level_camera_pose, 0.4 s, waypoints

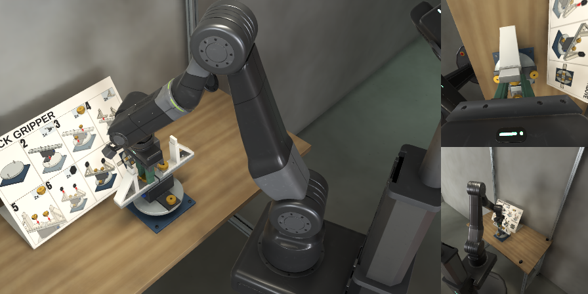R -192 984 872, 0 100 1, -69 0 73, 25. Base. Camera 1131, 0 71 70, 100 0 0
R452746468500600501431500573025 B500500500

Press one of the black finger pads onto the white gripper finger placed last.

R452745468500600500432500573035
